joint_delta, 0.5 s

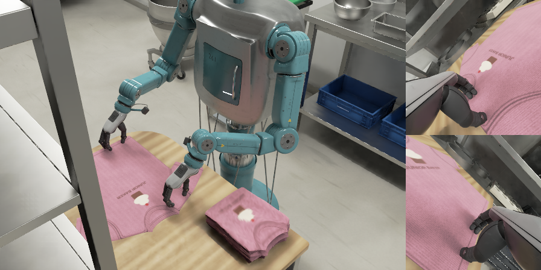R joints 18 17 -22 102 5 -72 26, 500 -192 816, 1 0 -100, 100 1 1, 45, tips 15 16 124, 21 76 125, 4 76 125. L joints 18 17 -24 101 4 -72 27, 500 184 816, 1 0 -100, -100 0 -1, 45, tips 15 -17 124, 21 -76 125, 4 -76 125. Torso joints 341. Base. Camera 1082 957 1848, -52 -58 -62, -74 67 0

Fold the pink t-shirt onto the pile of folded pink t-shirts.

R498500499496499504500464t501522496i500484497m500490499 L500499499496501501500466t501479497i500515498m500510499
